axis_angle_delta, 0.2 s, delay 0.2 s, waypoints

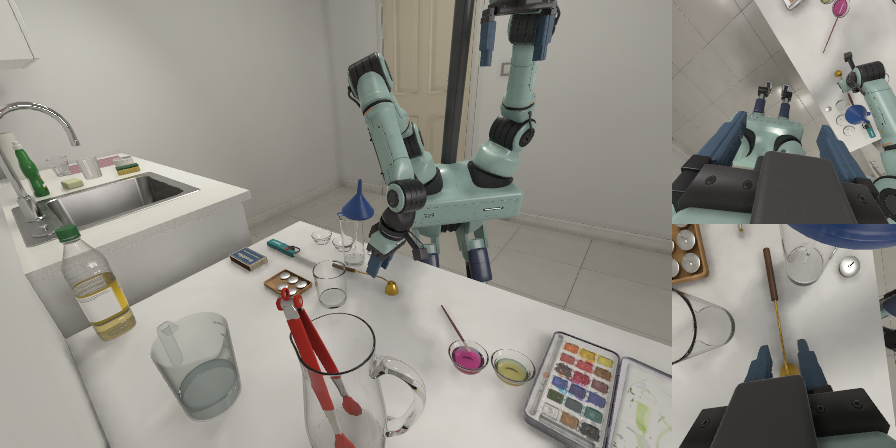R 308 -325 807, -27 -26 -93, -70 71 0, 36. L 295 -39 1252, 0 0 -100, 0 -100 0, 94. Camera 985 -413 1266, -90 -1 -43, 4 99 -10

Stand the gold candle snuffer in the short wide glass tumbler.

right position: -0.7 -0.7 -3.4; rotation: -0.12 -0.28 0.95 0.9
left position: 0.0 0.0 0.0
